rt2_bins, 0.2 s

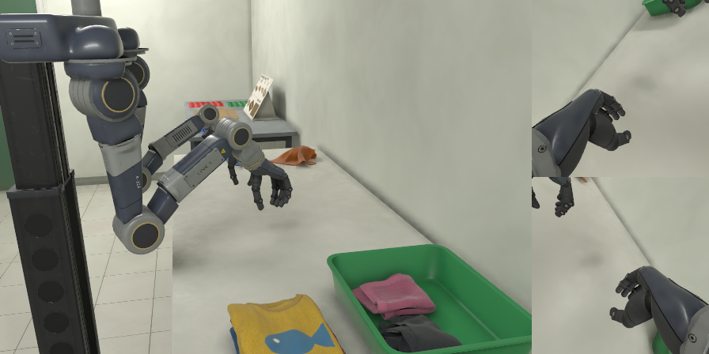R 429 -25 943, 0 0 -100, 86 51 0, 29, tips 15 25 124, 21 69 125, 4 69 125, -13 69 122, -28 72 109. L 402 263 912, 0 0 -100, -94 33 0, 30, tips 15 -24 125, 21 -69 125, 4 -69 125, -13 -69 121, -27 -72 109. Base. Camera 224 -1124 1377, 17 94 -31, 98 -18 -1

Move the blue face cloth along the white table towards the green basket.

0 128 127 128 128 128 128 177 128 128 128 128 128 128 128 128 128 128 128 128 128 128 128 128 127 128 128 128 128 176 128 128 128 128 128 128 128 128 128 128 128 128 128 128 128 128 140 128
